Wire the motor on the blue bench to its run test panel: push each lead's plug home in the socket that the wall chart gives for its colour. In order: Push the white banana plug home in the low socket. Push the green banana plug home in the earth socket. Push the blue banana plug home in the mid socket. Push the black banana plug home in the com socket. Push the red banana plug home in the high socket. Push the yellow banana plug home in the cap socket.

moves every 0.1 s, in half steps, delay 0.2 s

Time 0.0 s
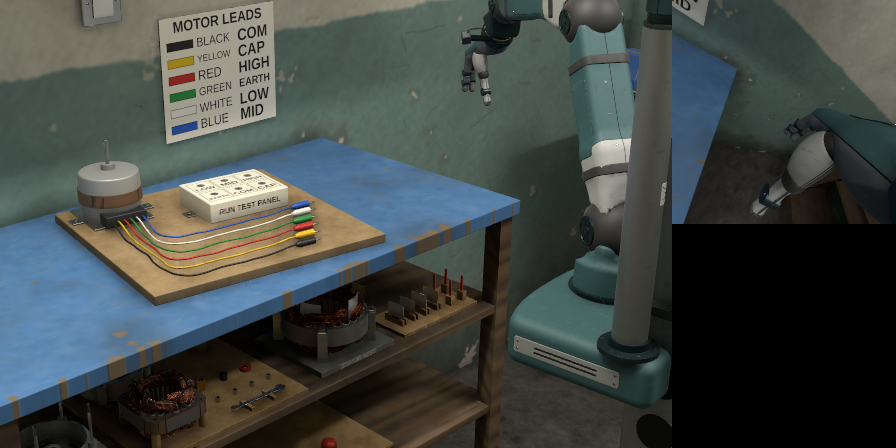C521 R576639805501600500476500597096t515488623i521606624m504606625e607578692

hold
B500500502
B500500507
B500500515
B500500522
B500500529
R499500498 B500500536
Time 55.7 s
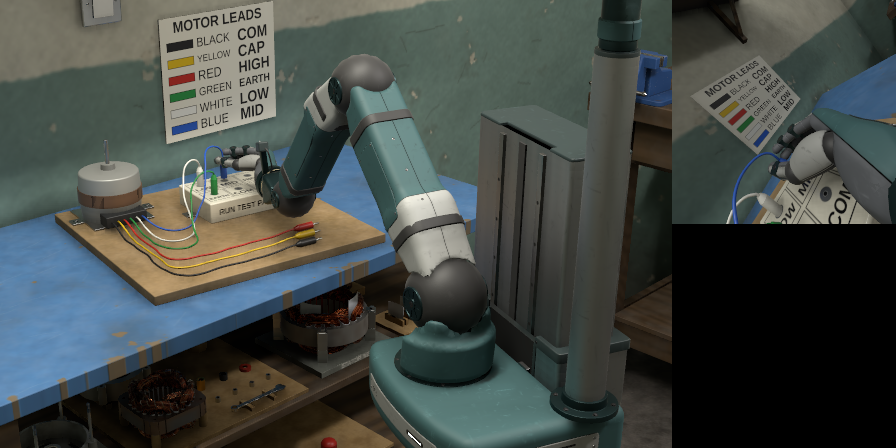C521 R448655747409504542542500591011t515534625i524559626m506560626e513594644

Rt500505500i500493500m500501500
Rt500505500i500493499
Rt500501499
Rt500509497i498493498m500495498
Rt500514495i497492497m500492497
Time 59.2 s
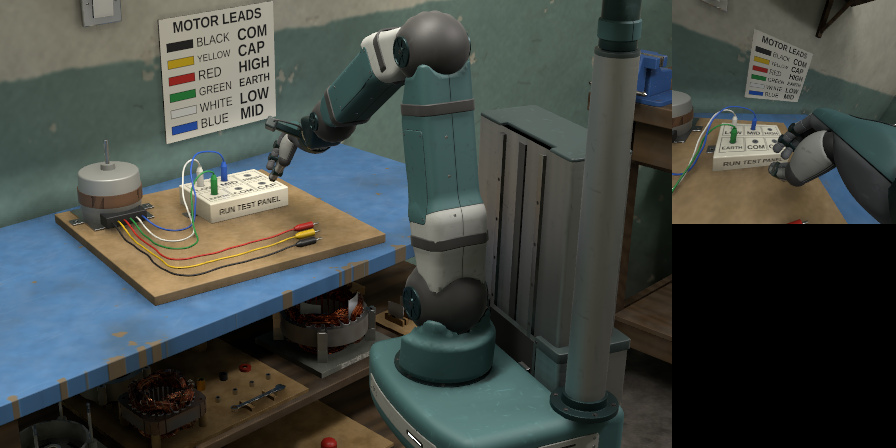C521 R475650713452585523503475597014t515532624i524561625m506562625e535570604

R539518426486458446500
R532528439486462455500
R524540454490470467500
R512542476493482481500
R504532491
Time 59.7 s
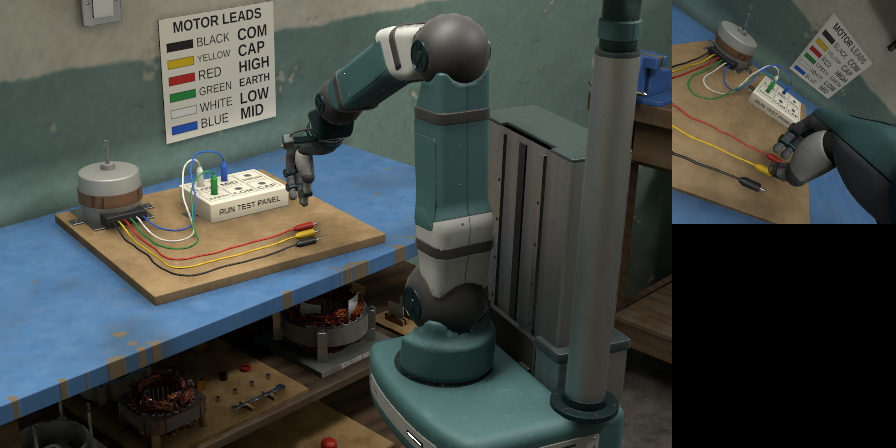C521 R488656692497600503457496590014t515532624i524561625m506562625e540569593

R499520498
R498508501
hold
hold
hold
R500518500
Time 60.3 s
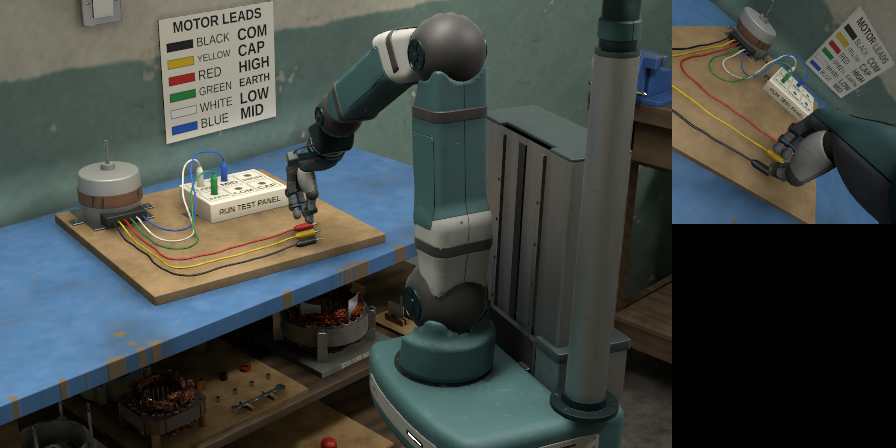C521 R489662690503600501453500588014t515532624i524561625m506562625e539569595

R501534497
R501544497
R501544497
R500538500
R500530500
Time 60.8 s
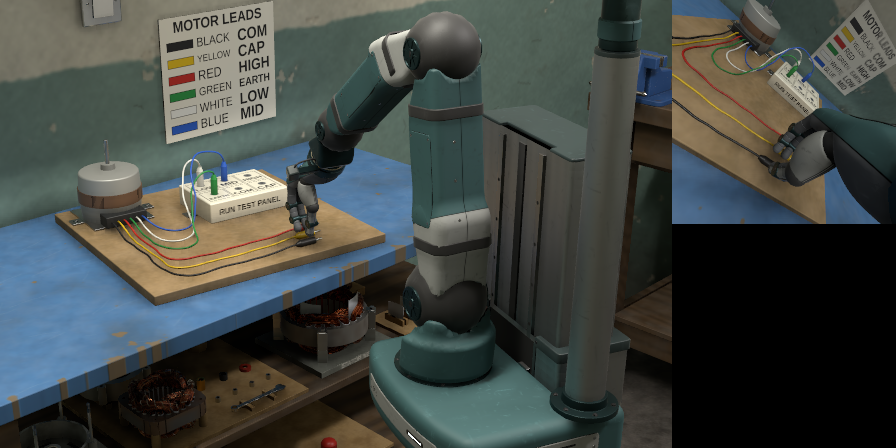C521 R489668690503600501453500588014t515532624i524561625m506562625e538569598

R500516500
Rm500500501
Rt500504500i500495500m500497501
hold
Rt500501501i500495500m500502501
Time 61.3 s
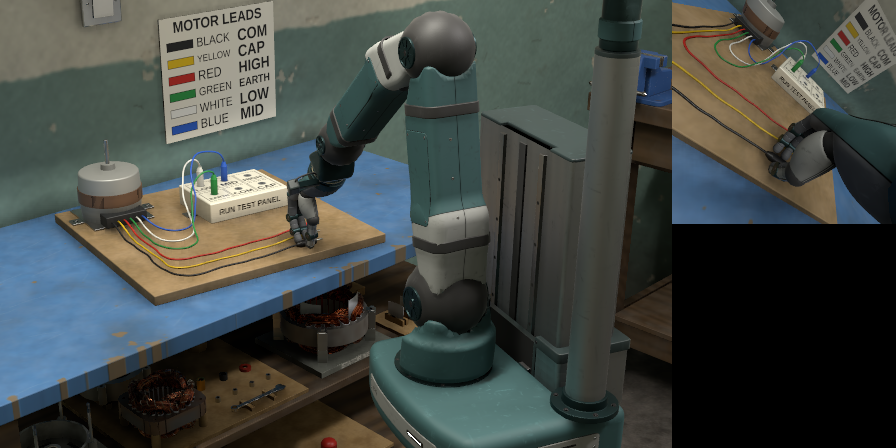C521 R489673690502600502453500588013t515533624i524561625m506560624e536569601

Rt500498500i500496500
Rt501510497i499496498m500496498
Rt502520493i498492497m499491497
Rt503527489i498489495m499488495
Ri498489495
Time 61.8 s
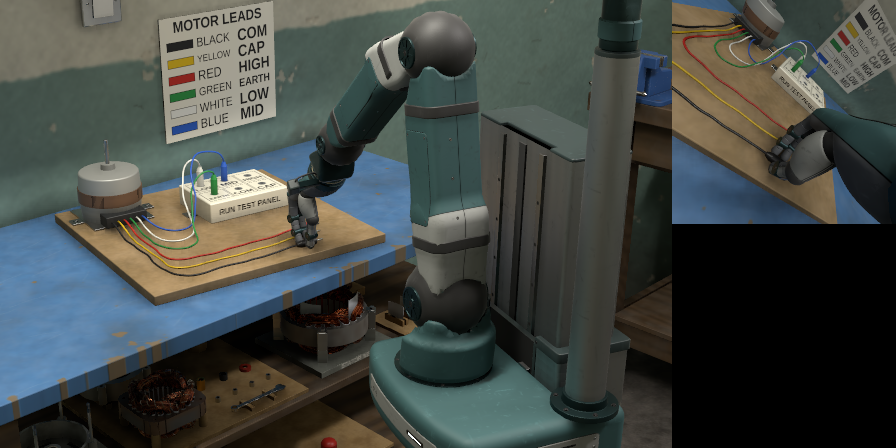C521 R489673690502600502453500588008t515534624i524556625m506558624e536570601

Ri498488495
hold
hold
R500488500502504504500
R500470500502508508500
